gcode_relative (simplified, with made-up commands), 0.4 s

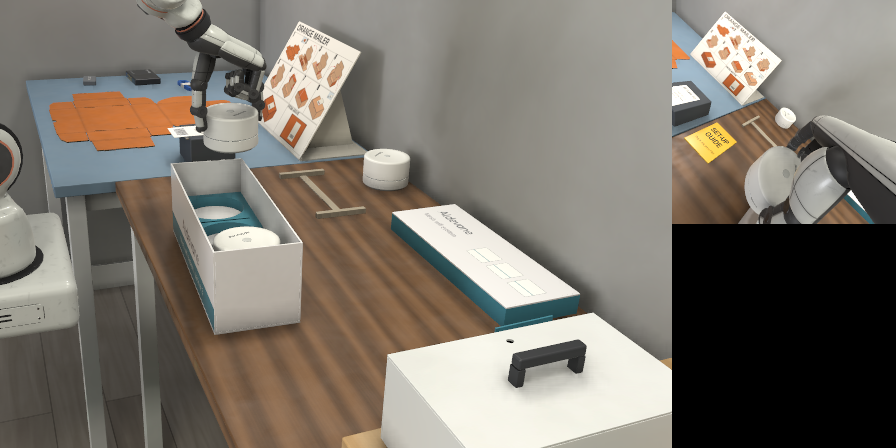R 516 227 218, 3 3 -100, 97 24 3, 68, tips 22 6 177, 22 126 178, 9 64 89, -15 61 79, -31 59 72. Base. Camera 119 -1203 655, 37 84 -41, 92 -38 5

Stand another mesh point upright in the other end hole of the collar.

G91 G1 X-18.4 Y-30.2 Z0.5 A0.5 B-0.4 C10.0 S52.8
